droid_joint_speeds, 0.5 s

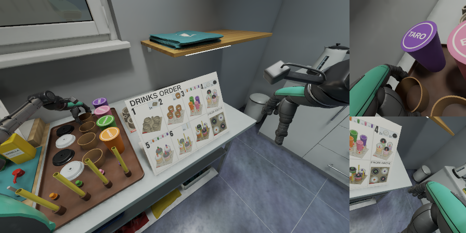R joints 82 56 -55 128 61 -97 62, 466 -158 235, 0 0 -100, 100 0 0, 96, tips 15 -12 123, 21 106 124, 4 106 125, -13 107 122, -28 104 102. L joints 44 67 -24 51 76 -53 -14, 531 673 42, 0 -1 -100, -96 -28 0, 67, tips 15 -6 124, 24 -89 125, 6 -89 126, -10 -40 65, -21 -39 59. Torso joints 224. Base. Camera 152 24 484, 73 23 -64, 27 -96 -4

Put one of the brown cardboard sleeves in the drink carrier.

[0.00, 0.00, 0.00, 0.00, 0.00, 0.00, 0.00, 0.00, 0.000, 0.000, 0.000, 0.000, 0.000, 0.000, 0.000, 0.000, 0.000, 0.000, 0.000, 0.000, 0.000, 0.000, 0.000, 0.31, 0.14, 0.03, 0.25, -0.15, -0.43, 0.21, 0.47, 0.000, 0.000, 0.000, -0.002, 0.002, 0.000, 0.000, 0.002, 0.000, 0.000, 0.000, -0.002, 0.001, 0.000, -0.005, 0.000, 0.000, 0.000, 0.000]
